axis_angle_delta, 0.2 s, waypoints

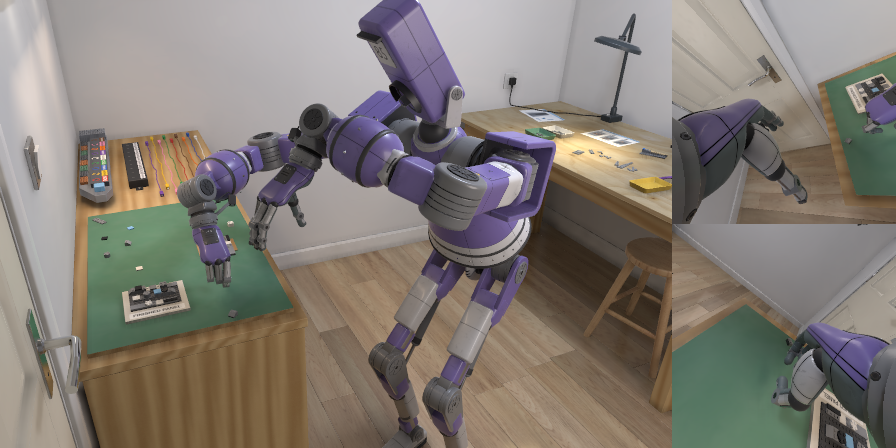R 553 -244 42, 0 0 -100, 32 95 0, 12, tips 18 28 107, 18 66 108, 6 43 74, -10 40 66. L 532 -39 250, 0 0 -100, -100 0 0, 96, tips 15 12 123, 21 -106 124, 4 -106 125, -13 -107 122. Base. Camera 1119 754 766, -61 -65 -46, -73 68 0

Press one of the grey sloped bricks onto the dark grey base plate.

right position: 2.1 3.6 0.0; rotation: 0.00 0.00 1.00 16.0; gripper: 1.2; thumb: 0.0 0.0 0.0; index: 0.1 0.0 0.0; middle: 0.0 0.0 0.0; ring: 0.0 -0.1 -0.1
left position: 0.0 0.0 0.0; rotation: -0.75 0.58 -0.32 0.1
base: 0.0 0.0 0.0
